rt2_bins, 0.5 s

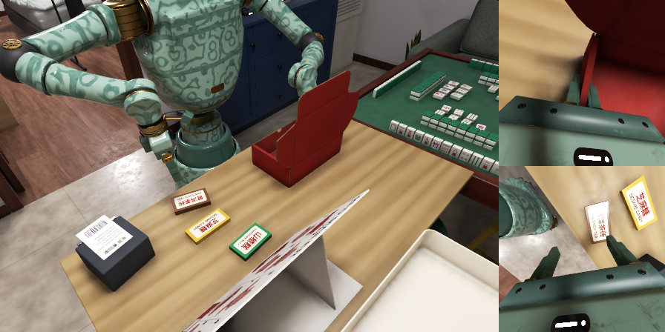R 405 -354 889, 6 13 -99, 93 -36 1, 88. L 559 114 810, 53 -1 -85, -1 -100 0, 9. Base. Camera 1048 -635 1442, -58 49 -65, 68 73 -5

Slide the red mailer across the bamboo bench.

0 128 128 128 128 128 128 51 128 128 128 128 128 128 255 165 127 128
